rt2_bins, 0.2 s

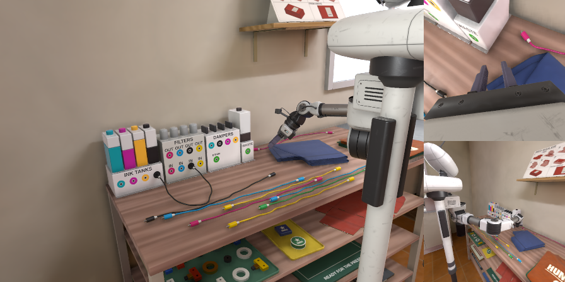R 834 -169 75, 49 45 -75, 67 -74 -1, 30. Base. Camera -196 701 532, 84 -45 -31, -49 -87 -6

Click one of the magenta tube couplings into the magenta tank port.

0 160 113 125 128 128 136 185 128 128 128
